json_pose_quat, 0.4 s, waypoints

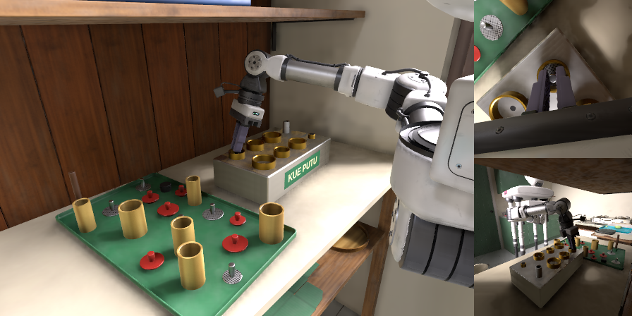R 786 -104 122, 8 31 -95, 97 -25 0, 11. Base. Camera 154 345 420, 75 -53 -40, -59 -81 -3
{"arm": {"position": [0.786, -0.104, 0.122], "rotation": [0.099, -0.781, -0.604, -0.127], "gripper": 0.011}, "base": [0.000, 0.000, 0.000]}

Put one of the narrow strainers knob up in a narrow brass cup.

{"arm": {"gripper": 0.030}}
